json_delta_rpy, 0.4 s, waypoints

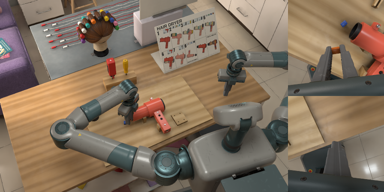R 461 -242 179, 0 0 -100, -34 -94 0, 0. L 476 283 129, 0 1 -100, 71 -70 -1, 20. Base. Camera -367 462 1502, 57 -17 -80, -29 -96 0

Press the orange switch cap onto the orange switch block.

{"right": {"position": {"x": 0.0, "y": -0.2, "z": 0.0}, "rotation": {"roll": 0.1, "pitch": 0.0, "yaw": 0.0}}, "left": {"position": {"x": 16.3, "y": -131.6, "z": 3.6}, "rotation": {"roll": -0.4, "pitch": -0.1, "yaw": -29.3}, "grip": 0.09}, "base": {"forward": 0.1, "left": 0.1, "turn_left": 0.0}}
